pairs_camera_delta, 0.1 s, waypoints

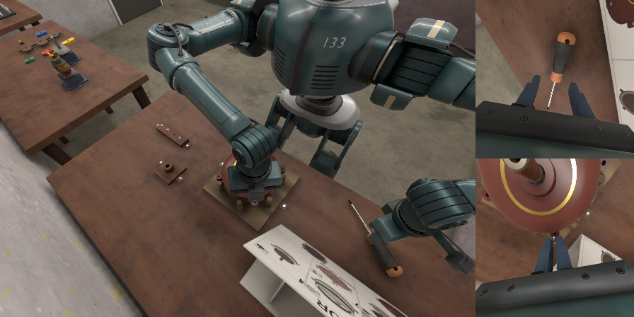R 42 96 550, 7 57 82, 99 -12 -1, 8. L 348 178 509, 19 52 83, -95 32 2, 50. Base. Camera 623, -8 -57 -82

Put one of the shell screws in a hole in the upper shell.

R: position x=+1 y=+3 z=+4 rotation rx=-0.1 ry=+0.2 rz=+0.1 grip=-8 | L: position x=-1 y=+0 z=+0 rotation rx=+0.0 ry=+0.0 rz=+0.6 grip=+1 | base forward=+0 left=+0 turn_left=+0.0
